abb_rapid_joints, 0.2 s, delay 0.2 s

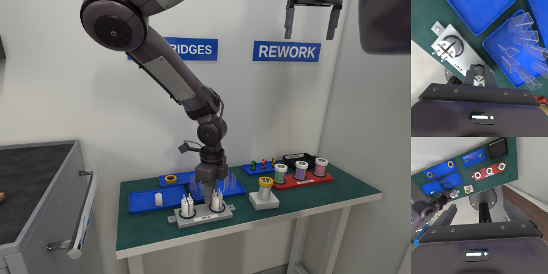R joints 153 -5 -137 100 -26 54 -160, 443 30 496, 0 0 -100, 0 -100 0, 110. L joints 44 59 -90 94 -48 -24 -7, 348 302 42, 0 0 -100, 85 -53 1, 21. Torso joints 923. Base. Camera -216 367 439, 94 -8 -34, -8 -100 2
T_ROB_R: MoveAbsJ [153.4,-5.1,-136.7,99.7,-25.5,54.4,-159.7], vmax, fine, tool0;
T_ROB_R: g_MoveTo 110.0;
T_ROB_L: MoveAbsJ [43.7,59.3,-90.4,93.6,-48.2,-24.1,-6.7], vmax, fine, tool0;
T_ROB_L: g_MoveTo 20.7;
Set_torso [923.2];
Set_base [0.0,0.0,0.0];

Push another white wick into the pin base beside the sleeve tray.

T_ROB_L: MoveAbsJ [43.7,59.1,-90.5,93.3,-48.5,-24.2,-7.0], vmax, fine, tool0;
T_ROB_L: g_MoveTo 22.6;
